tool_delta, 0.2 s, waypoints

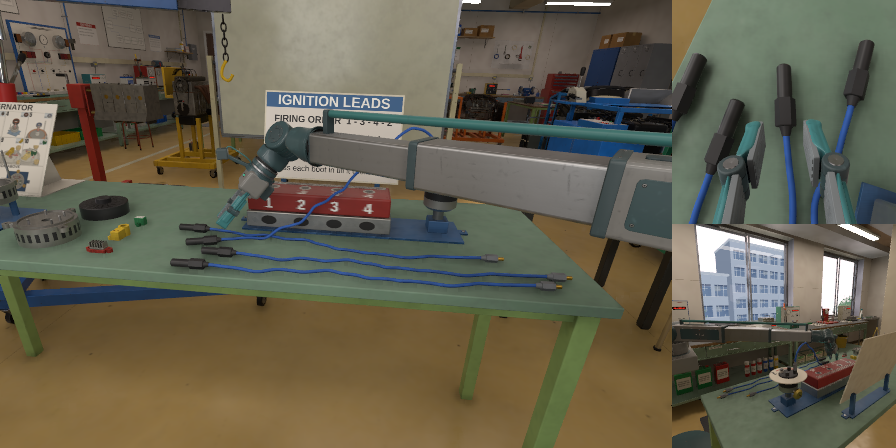R -250 323 804, -62 77 -16, -25 0 97, 31. Base. Camera 389, 1 38 92, 100 -3 0

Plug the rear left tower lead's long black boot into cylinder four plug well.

R501500504500500500500
